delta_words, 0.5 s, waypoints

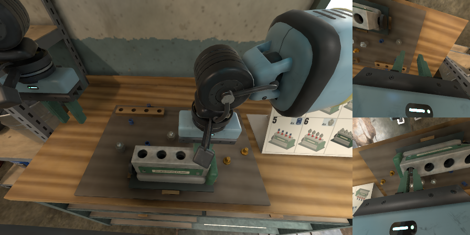R 61 323 177, 0 100 0, -100 0 4, 11. L -253 263 236, 0 100 0, -100 0 5, 33. Base. Head 3 48. Camera 472, 0 74 67, 100 0 0

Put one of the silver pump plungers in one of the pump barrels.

R down 8 near 1 tipaway 0 close 11 L right 0
